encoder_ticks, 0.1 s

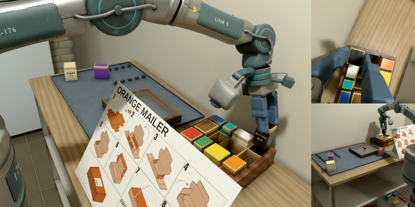R joints 6 71 39 -23 63 -103, 817 -175 152, 10 -36 -93, -97 -26 0, 37. Torso joints 258. Base. Camera 282 -563 565, 38 77 -51, 91 -42 4
2122,2859,2488,1792,2767,881,37,258,0,0,2048

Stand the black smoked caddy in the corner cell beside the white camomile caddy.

2121,2874,2485,1789,2756,886,0,258,0,0,2048
